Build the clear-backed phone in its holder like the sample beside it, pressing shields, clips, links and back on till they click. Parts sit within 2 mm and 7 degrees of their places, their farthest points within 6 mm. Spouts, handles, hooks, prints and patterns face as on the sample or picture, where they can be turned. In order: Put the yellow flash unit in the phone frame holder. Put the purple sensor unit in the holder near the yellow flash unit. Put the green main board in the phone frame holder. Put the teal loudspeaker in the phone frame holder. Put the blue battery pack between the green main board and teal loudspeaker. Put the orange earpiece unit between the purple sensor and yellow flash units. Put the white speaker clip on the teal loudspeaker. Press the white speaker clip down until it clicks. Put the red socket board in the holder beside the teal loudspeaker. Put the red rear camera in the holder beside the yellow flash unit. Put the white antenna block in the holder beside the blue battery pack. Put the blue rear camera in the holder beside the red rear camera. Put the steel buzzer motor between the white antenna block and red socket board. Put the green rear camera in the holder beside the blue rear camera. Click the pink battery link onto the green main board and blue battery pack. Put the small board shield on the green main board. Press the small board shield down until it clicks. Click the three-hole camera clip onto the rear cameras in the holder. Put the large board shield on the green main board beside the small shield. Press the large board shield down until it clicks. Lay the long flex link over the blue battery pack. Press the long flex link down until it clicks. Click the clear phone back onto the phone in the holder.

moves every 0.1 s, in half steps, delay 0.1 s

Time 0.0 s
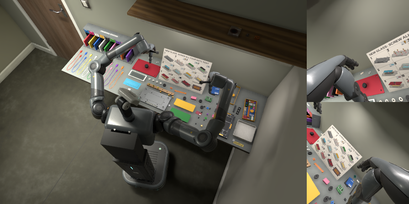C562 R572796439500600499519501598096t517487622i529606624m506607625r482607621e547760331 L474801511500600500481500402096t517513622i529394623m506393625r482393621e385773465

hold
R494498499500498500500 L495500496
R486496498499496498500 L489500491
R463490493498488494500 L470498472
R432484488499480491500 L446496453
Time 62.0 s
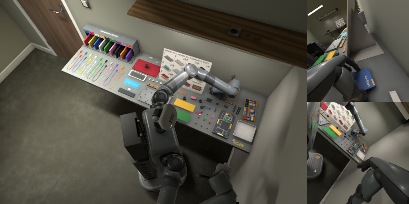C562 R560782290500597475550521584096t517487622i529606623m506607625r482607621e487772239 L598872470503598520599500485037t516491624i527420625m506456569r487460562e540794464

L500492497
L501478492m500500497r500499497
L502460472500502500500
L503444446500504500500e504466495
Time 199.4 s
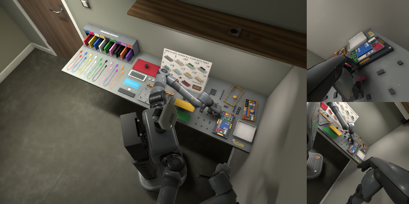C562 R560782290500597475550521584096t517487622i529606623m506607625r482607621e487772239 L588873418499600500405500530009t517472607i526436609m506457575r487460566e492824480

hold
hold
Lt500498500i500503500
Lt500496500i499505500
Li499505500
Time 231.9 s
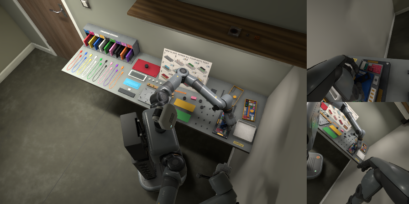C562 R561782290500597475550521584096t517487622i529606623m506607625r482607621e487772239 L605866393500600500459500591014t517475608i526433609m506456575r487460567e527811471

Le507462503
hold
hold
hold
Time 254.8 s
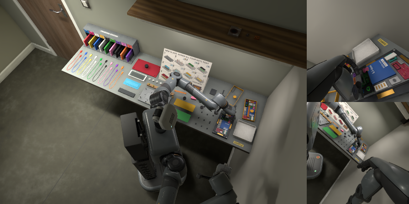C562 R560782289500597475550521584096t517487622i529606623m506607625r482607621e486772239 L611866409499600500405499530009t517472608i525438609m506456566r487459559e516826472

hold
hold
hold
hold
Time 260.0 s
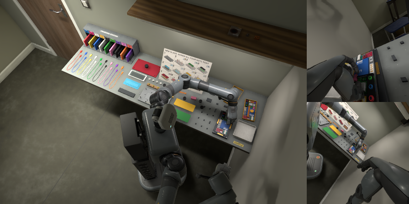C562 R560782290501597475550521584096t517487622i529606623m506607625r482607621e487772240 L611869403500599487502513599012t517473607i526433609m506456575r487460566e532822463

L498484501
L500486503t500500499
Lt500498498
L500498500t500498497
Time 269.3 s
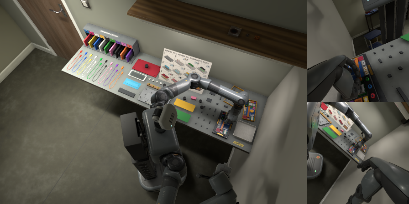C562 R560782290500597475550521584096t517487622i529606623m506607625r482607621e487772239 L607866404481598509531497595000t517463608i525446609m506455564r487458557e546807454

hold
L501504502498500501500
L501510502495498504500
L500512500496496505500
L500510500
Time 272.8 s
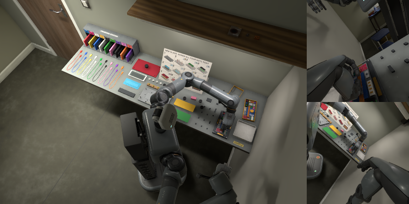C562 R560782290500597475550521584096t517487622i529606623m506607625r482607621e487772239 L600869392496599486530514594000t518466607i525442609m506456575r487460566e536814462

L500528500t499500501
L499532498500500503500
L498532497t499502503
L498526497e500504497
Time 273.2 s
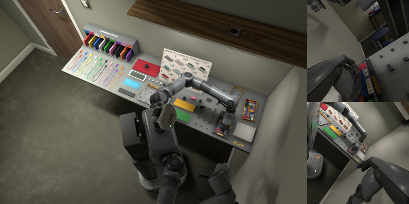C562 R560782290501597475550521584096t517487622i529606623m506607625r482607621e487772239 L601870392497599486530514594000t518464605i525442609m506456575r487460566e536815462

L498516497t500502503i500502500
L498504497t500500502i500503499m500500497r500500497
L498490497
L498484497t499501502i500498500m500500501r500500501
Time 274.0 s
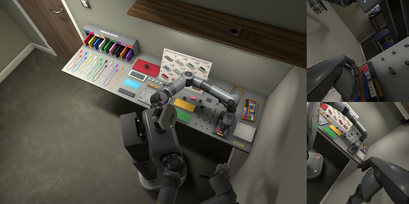C562 R560782290500597475550521584096t517487622i529606623m506607625r482607621e487772239 L600866392496599486530514594000t517465607i525442608m506456575r487460566e536813463

hold
L499500498
L501494502500498500500t500506500i500494500
L504484509500496500500t500511500i501489500
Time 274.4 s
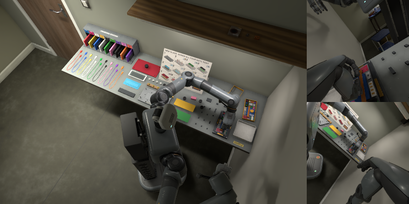C562 R561782290500597475550521584096t517487622i529606623m506607625r482607621e487772239 L600866392496599486530515594000t517466607i525442609m506456575r487460567e536813463

L514478527502488499500t500510501i501490500
L525484548504476499500t500506500
L537490572504464499500
L545496586504458499500t500501500i500499500e476480528
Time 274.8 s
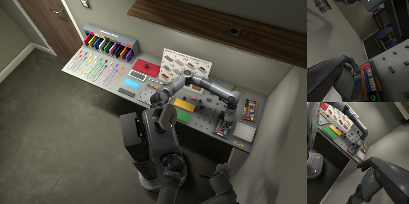C562 R561782290500597475550521584096t517487622i529606623m506607625r482607621e487772239 L603863397497599487520513597016t517476608i526431609m506456575r487460567e534811465

L550500592507454500500
L551500594507454500500
L552500596506452501500
L551500594506452501500
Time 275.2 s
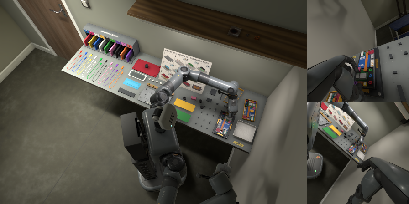C562 R561782290500597475550521584096t517487622i529606623m506607625r482607621e487772239 L614862417501600491488509599017t517477608i526430609m506456575r487460567e530808470

L551500594507454500500
L552500596508454501500e501484502
L550500590507454503500e506484498
L547500585506456501500e512488496
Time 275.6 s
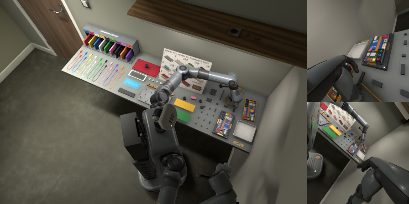C562 R560782290500597475550521584096t517487622i529606623m506607625r482607621e487772239 L625863438501600496454504589017t517477608i526430609m506456575r487460567e529805471

L538510569504466502500
L526520546503478500500
L514526522503488500500
L504522509
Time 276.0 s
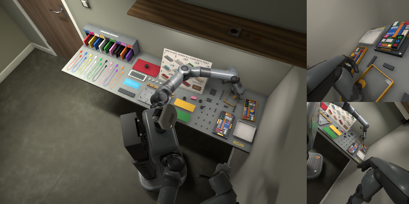C562 R561782290500597475550521584096t517487622i529606623m506607625r482607621e487772239 L633865453500600499433501574017t517477608i526430609m506456575r487460567e531805470

L501514502
hold
hold
hold
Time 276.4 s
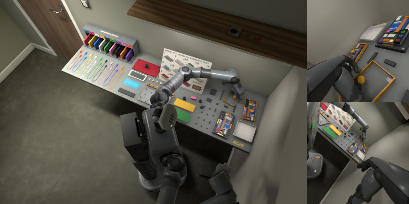C562 R561782290500597475550521584096t517487622i529606623m506607625r482607621e487772239 L634868454500600500431500573017t517477608i526430609m506456575r487460567e532806469

L499506498
L499510498
L499512498
L500510500
L500508500
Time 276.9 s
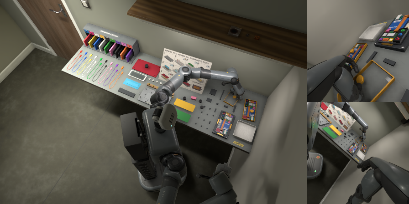C562 R561782290500597475550521584096t517487622i529606623m506607625r482607621e487772239 L634870454500600500431500573017t517477608i526430609m506456575r487460567e532807469

hold
hold
hold
Lt500495500i499505500
hold
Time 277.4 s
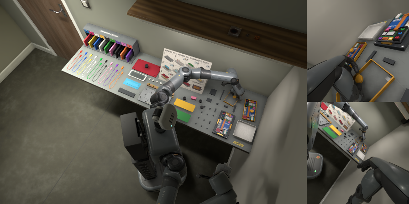C562 R561782290500597475550521584096t517487622i529606623m506607625r482607621e487772239 L634871454500600500431500573017t517477608i526430609m506456575r487460567e532807468

Li499505500
Li499505500
Lt500499500i499505500
L500500500t500498500i500503500
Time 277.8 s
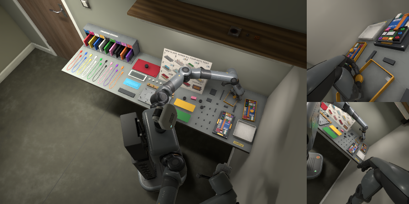C562 R561782290500597475550521584096t517487622i529606623m506607625r482607621e487772239 L634871454500600500431500573009t517472608i525437609m506456575r487460567e532807468

Lt501500499i500501499
Lt501498498i500503498m500500497r500500498
Lr500500497
Lt501496499i500504499m500500497
Lm500500497r500500497
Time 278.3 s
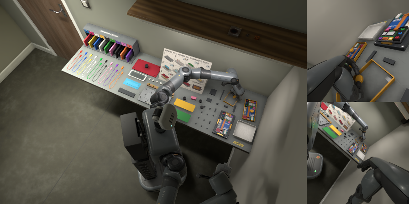C562 R561782290500597475550521584096t517487622i529606623m506607625r482607621e487772239 L634871454500600500431500573009t517472607i525438609m506456573r487460565e532807468

Lt500495498i499506498m500500497r500500497
Lt500494498m500500497r500500497
L498494497
L496478491i500507497m500500497r500500497
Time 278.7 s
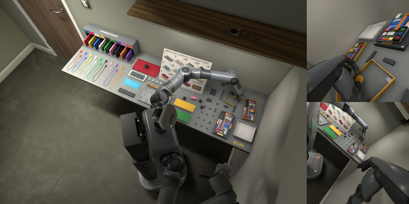C562 R560782290500597475550521584096t517487622i529606623m506607625r482607621e487772239 L634870454500600500431500573009t517472608i525438609m506456569r487460561e532807468

L490456475500498500500
L479434454500496500500
L467438430500494500500t502494497m500500497r500499498
L461464415500492500500e466470525
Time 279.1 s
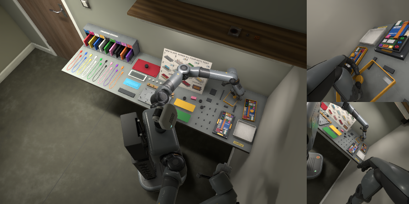C562 R561782290500597475550521584096t517487622i529606623m506607625r482607621e487772239 L631862448500600500430500572008t516472608i525439609m506456566r487460558e528803472

L457490410500492500500
L457498407498494501500m500499499r500498499
L457500407498494501500
L457500407497492500500
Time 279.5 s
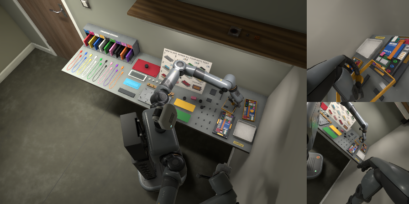C562 R561782290500597475550521584096t517487622i529606623m506607625r482607621e487772239 L623857429500600501426500568009t517472608i525439609m506455564r487458557e522799476

L455500407497492500500
L456500408500492500500
L460500411500494500500e513504493
L462500417498494501500
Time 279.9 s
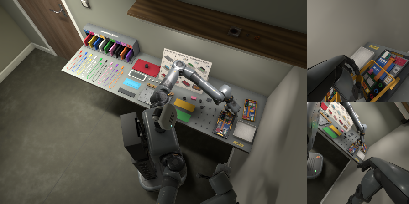C562 R560782290500597475550521584096t517487622i529606623m506607625r482607621e487772239 L613857409500600500423500563009t517472608i525439609m506455563r486457556e522800476

L469506433498494501500
L480514455
L488520477
L496518491
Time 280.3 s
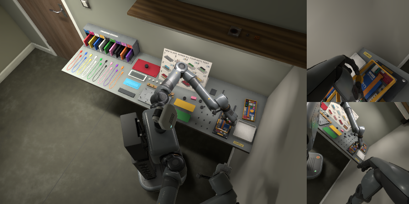C562 R561782290500597475550521584096t517487622i529606623m506607625r482607621e487773239 L607859395500600500420500560009t517472608i525439609m506455563r486457556e525802475

L499512498
hold
hold
hold
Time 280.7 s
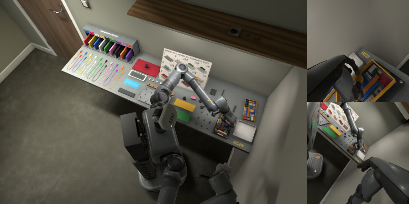C562 R561782290500597475550521584096t517487622i529606623m506607625r482607621e487773239 L606862394500600500420500560009t517472608i525439609m506455563r486457556e525804474

L501500502501492502500
L501500502501488502500
hold
L500502500500498500500
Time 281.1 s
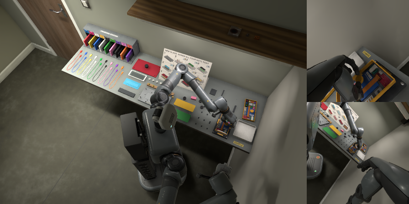C562 R561782290500597475550521584096t517487622i529606623m506607625r482607621e487773239 L606862394499600500417499556009t517472608i525439609m506455563r486457556e525805474

L500508500
L500512500
L500512500
L500512500
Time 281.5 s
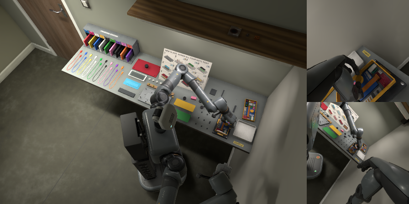C562 R561782290500597475550521584096t517487622i529606623m506607625r482607621e487773239 L606863394499600500417499556009t517472608i525439609m506455563r486457556e525806474

L500508500
L500504500
L500502500
hold
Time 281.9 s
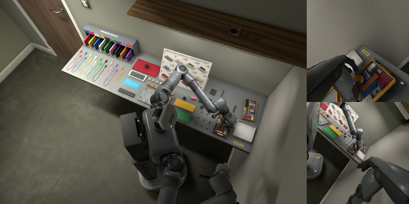C562 R561782290500597475550521584096t517487622i529606623m506607625r482607621e487773239 L606865394499600500417499556009t517472608i525439609m506455563r486457556e525807474

hold
L500502500t502492497i499508496
L500504500t503488495i499512494m500500501r500500501
L500512500t503485494i499514493
L500518500t503485493i499514492
L498526501m500500499
L498532501t503485494r500500499
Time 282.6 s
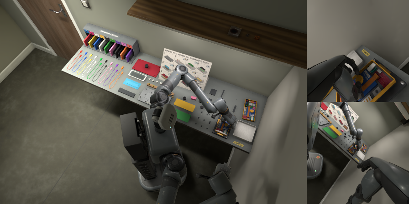C562 R560782290501597475550521584096t517487622i529606623m506607625r482607621e487773239 L606865394500600500417500556009t517472608i525438609m506455564r486457557e525807473

L498534501
hold
L500524500
L500514500
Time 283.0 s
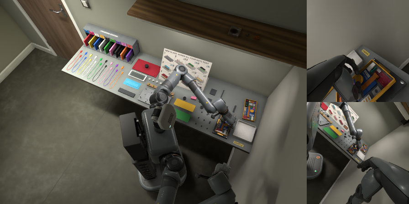C562 R560782290501597475550521584096t517487622i529606623m506607625r482607621e487773239 L606866394501600500417501556009t516472607i525438608m506455563r486457556e525808473

L500506500
L500500500
L500498500
hold
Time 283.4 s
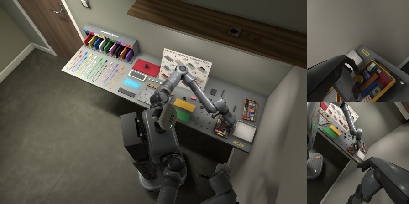C562 R560782290500597475550521584096t517487622i529606623m506607625r482607621e487773239 L606866394499600500417499556009t516472608i525439609m506455563r486457556e525807473

hold
Lt501492497i499507496
Lt500500499i500500499
Lt500501500i500499500
Lt500502500i500498500
Lt500503500i500497500
Li500495500m500501504r500501503
Lt501500500m500500506r500501505
Lm500500506r500501505
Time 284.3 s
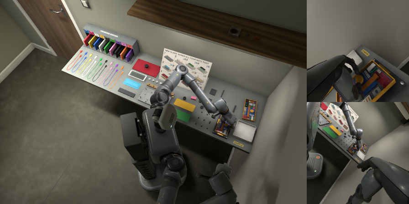C562 R560782290500597475550521584096t517487622i529606623m506607625r482607621e487773239 L606865394499600500417499556013t516475608i526436609m506455564r486457557e525807473

Lm500500506r500501505
Lm500500505r500501505
Lm500501504r500501504
Lm500501503r500501503
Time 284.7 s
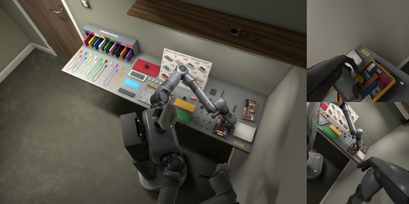C562 R561782290500597475550521584096t517487622i529606623m506607625r482607621e487773239 L606865394499600500417499556014t517474608i526433609m506456572r487459564e525807473

hold
L500492500t500505500i500495500m500500501
L500478500t500511500i501489500
L504454505t500513506i501485507
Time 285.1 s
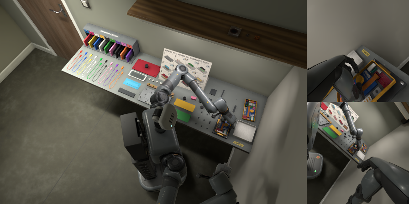C562 R561782290500597475550521584096t517487622i529606623m506607625r482607621e487773239 L606864394499600500417499556017t517477608i526430609m506456575r487460566e525807473

L512428513t500516513i501483515
L526418528t500512513e501452504
L542430548i500495506e502452503
L557454565
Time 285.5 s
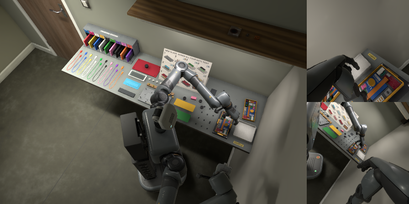C562 R560782290500597475550521584096t517487622i529606623m506607625r482607621e487772239 L610850398499600500417499556044t517495621i527411624m506456575r487460567e525800475

L564480575t500501501
L564494572
L556502563
L540500548
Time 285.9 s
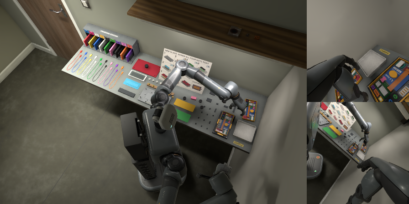C562 R561782290500597475550521584096t517487622i529606623m506607625r482607621e487773239 L623846413499600500417499556046t517496623i527411624m506456575r487460567e527796474

L524498530
L512500513
hold
hold
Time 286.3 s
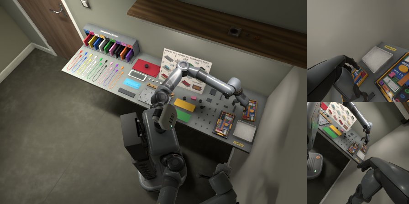C562 R561782290500597475550521584096t517487622i529606623m506607625r482607621e487773239 L628846419499600500417499556046t517496623i527411624m506456575r487460567e528796473

hold
hold
hold
hold
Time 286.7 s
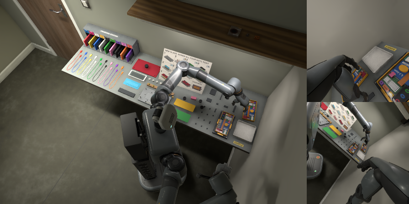C562 R561782290500597475550521584096t517487622i529606623m506607625r482607621e487773239 L628846419499600500417499556046t517496623i527411624m506456575r487460567e528796473

hold
hold
hold
hold
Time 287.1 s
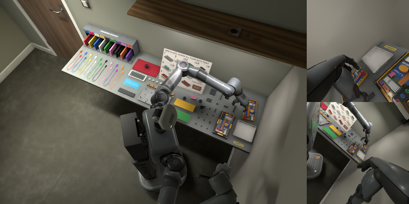C562 R561782290500597475550521584096t517487622i529606623m506607625r482607621e487773239 L628846419499600500417499556046t517496623i527411624m506456575r487460567e528796473

done
